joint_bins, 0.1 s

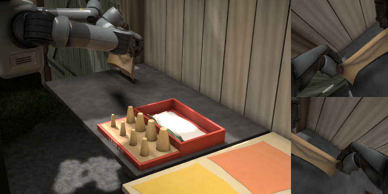R joints 70 24 -70 84 37 -83 86, 659 39 161, 0 1 -100, 98 -21 0, 0, tips 17 41 122, 24 57 124, 6 55 123, -14 43 56. L joints 51 58 -51 93 54 -59 35, 692 235 158, 0 1 -100, -98 19 0, 0, tips 19 -41 122, 24 -57 123, 6 -48 125, -14 -43 57. Torso joints 665. Base. Camera -440 -1397 722, 58 71 -40, 77 -63 0

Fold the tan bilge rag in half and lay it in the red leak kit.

128 128 128 128 128 128 128 0 128 128 128 128 128 128 128 128 128 128 128 128 128 128 128 128 128 128 128 0 128 128 128 128 128 128 128 128 128 128 128 128 128 128 128 128
